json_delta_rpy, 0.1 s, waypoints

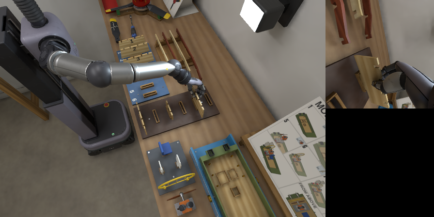R 611 -404 66, -2 -45 -89, 100 4 -4, 1, tips 14 35 104, 18 49 104, 3 48 103, -10 55 102. Base. Camera 333 -822 843, 12 46 -88, 95 -32 -4

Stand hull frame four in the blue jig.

{"arm": {"position": {"x": 0.1, "y": 0.1, "z": 39.6}, "grip": 0.00, "thumb": {"thumb_x": 1.1, "thumb_y": 12.3, "thumb_z": -4.9}, "index": {"index_x": 0.1, "index_y": -5.2, "index_z": -1.9}, "middle": {"middle_x": 0.3, "middle_y": -5.1, "middle_z": -2.4}, "ring": {"ring_x": 0.0, "ring_y": -0.1, "ring_z": 0.0}}, "base": {"forward": 0.1, "left": 0.8, "turn_left": 0.0}}
